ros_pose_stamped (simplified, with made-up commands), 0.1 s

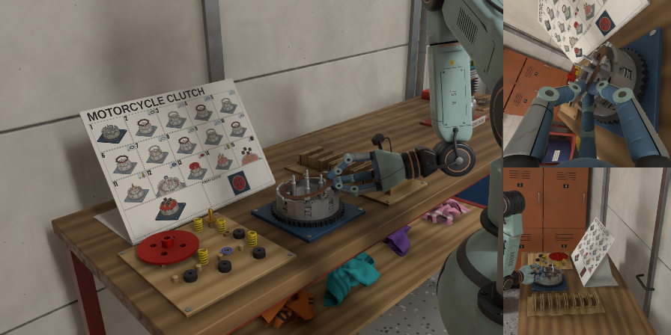R 391 -39 924, 71 67 -19, -14 -13 -98, 0, tips 0 -9 146, 6 5 146, -5 5 146. Base. Camera -214 694 1334, 72 -59 -37, -65 -75 -6
pose: {position: {x: 0.3908, y: -0.0386, z: 0.9241}, orientation: {x: -0.709, y: 0.305, z: -0.252, w: 0.585}}
gripper: {position: 0.0000}
thumb: {thumb_x: 0.0000, thumb_y: -0.0091, thumb_z: 0.1464}
index: {index_x: 0.0059, index_y: 0.0046, index_z: 0.1457}
middle: {middle_x: -0.0050, middle_y: 0.0045, middle_z: 0.1458}
base: {forward: 0.0000, left: 0.0000, turn_left: 0.000}

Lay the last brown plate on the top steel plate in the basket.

pose: {position: {x: 0.3903, y: -0.0388, z: 0.9248}, orientation: {x: -0.709, y: 0.305, z: -0.252, w: 0.584}}
gripper: {position: 0.0023}
thumb: {thumb_x: 0.0000, thumb_y: 0.0022, thumb_z: 0.1402}
index: {index_x: -0.0070, index_y: -0.0038, index_z: 0.1366}
middle: {middle_x: 0.0079, middle_y: -0.0040, middle_z: 0.1364}
